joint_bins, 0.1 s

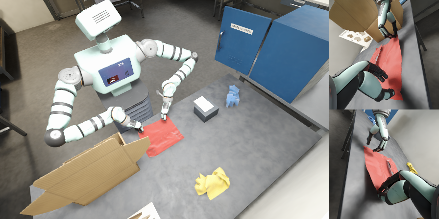R joints 70 50 -94 134 43 -70 92, 325 -46 43, 0 0 -100, 71 70 0, 0, tips 13 36 103, 18 47 104, 3 48 104. L joints 30 65 -55 136 52 -62 50, 328 149 34, 1 -2 -100, -70 72 -2, 29, tips 13 -19 104, 18 -60 105, 4 -60 105. Torso joints 295. Base. Camera 884 -138 925, -54 28 -79, 54 84 -7

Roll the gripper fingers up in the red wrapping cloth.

128 128 128 128 128 128 128 0 128 128 128 128 128 128 128 128 128 128 127 128 128 127 128 128 110 128 126 128 128 130 128 128 130 128 128 128 128 128
